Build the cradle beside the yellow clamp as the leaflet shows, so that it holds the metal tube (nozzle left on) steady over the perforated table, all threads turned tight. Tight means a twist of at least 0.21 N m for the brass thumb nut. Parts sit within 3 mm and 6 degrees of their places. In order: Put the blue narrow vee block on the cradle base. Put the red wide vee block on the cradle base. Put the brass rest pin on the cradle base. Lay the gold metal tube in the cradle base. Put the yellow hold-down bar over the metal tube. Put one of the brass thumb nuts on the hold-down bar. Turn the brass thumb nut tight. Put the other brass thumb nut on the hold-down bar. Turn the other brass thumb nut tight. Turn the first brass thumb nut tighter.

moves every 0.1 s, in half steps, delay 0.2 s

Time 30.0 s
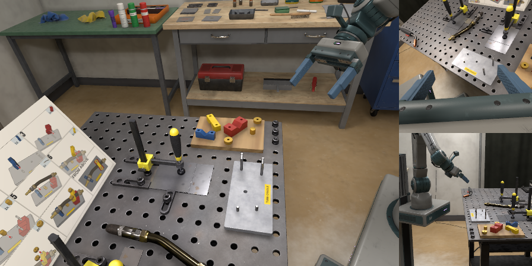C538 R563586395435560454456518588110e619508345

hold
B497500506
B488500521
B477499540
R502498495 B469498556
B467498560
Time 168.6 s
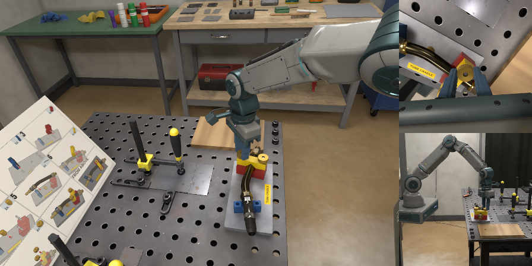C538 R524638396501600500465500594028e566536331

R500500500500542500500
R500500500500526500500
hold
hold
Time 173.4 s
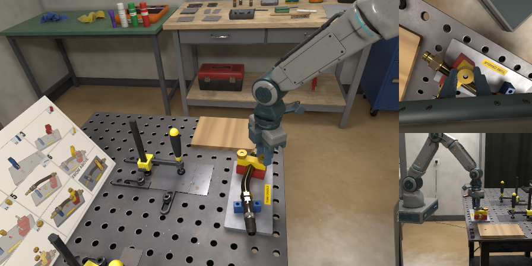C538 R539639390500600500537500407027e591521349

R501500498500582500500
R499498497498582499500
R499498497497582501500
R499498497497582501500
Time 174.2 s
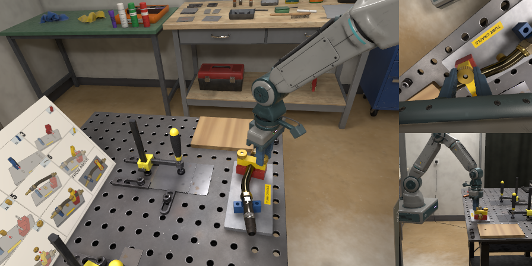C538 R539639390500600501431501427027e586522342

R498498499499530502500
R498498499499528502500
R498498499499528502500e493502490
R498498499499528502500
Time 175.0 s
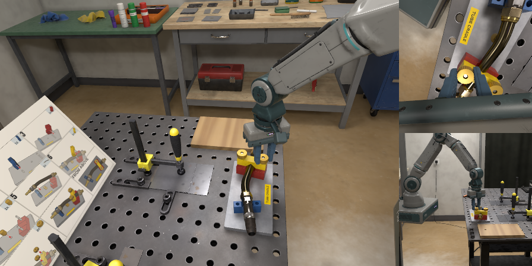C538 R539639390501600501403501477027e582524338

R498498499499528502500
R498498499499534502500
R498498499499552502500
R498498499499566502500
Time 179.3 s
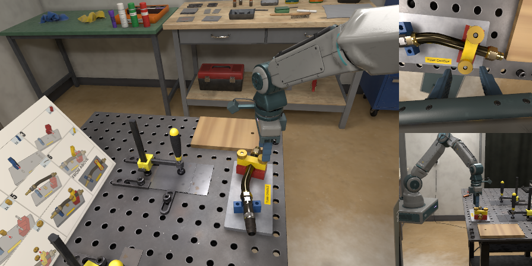C538 R539630390501600501503499600048e575527322

R525450483
R516468489
R508486497
R503496499
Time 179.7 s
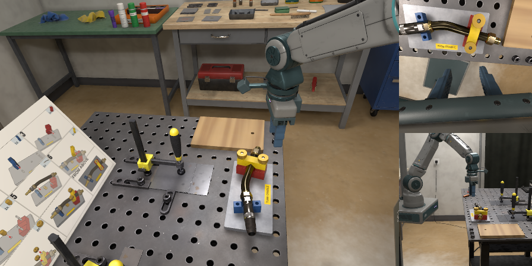C538 R545615386500600501503499600048e588519318

hold
hold
hold
hold
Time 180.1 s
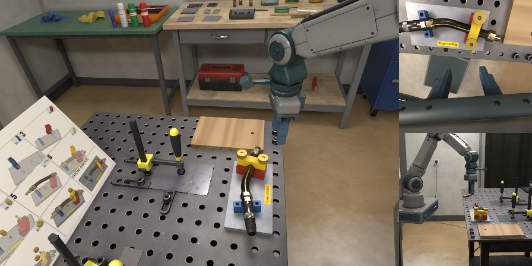C538 R546613386501600501503499600048e590518318

hold
hold
hold
hold
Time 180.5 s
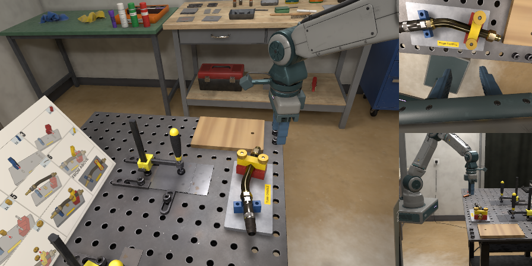C538 R546613386501600501503499600048e590519318

hold
hold
hold
hold
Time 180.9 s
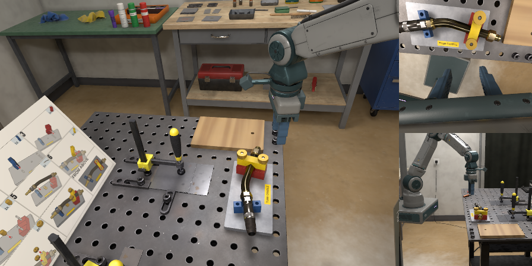C538 R546613386501600501503499600048e590519318

done
